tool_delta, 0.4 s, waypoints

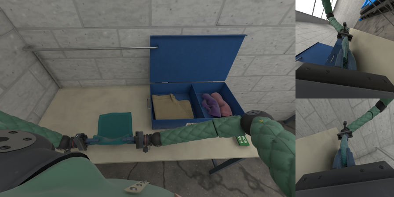R -145 763 311, -100 0 -4, -1 -96 26, 12. L -311 763 305, 100 0 4, 1 96 -27, 10. Base. Head 20 49. Camera 861, 0 76 65, 100 0 0

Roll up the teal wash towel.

R494508499499500462496 L495492500500500539497 B500500500
